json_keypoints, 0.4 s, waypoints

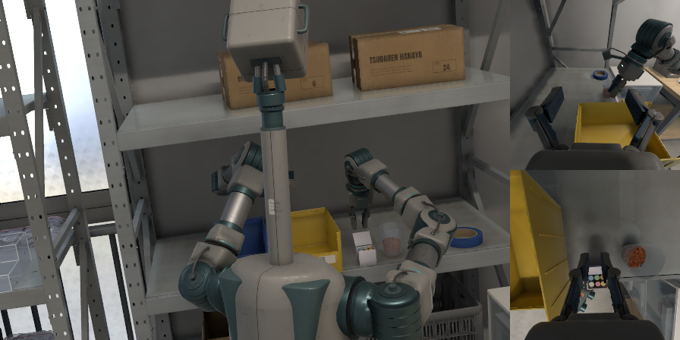R 616 80 1065, 30 20 -93, 55 -84 0, 19. L 594 266 1198, 51 -86 -7, -86 -51 1, 96. Base. Camera -1108 -674 1744, 82 52 -25, 50 -85 -12
{"right": {"points": [579.4, 55.5, 1177.2, 604.9, 96.1, 1065.5, 626.3, 63.2, 1065.3]}, "left": {"points": [532.9, 369.2, 1206.4, 544.2, 236.6, 1198.8, 643.9, 295.9, 1197.3]}, "base": [0.0, 0.0, 0.000]}

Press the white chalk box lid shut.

{"right": {"points": [586.9, 59.9, 1149.3, 610.7, 99.5, 1036.8, 632.7, 67.1, 1036.9]}, "left": {"points": [532.7, 368.4, 1207.1, 543.8, 235.8, 1199.1, 643.5, 295.0, 1197.8]}, "base": [0.0, -0.1, 0.000]}
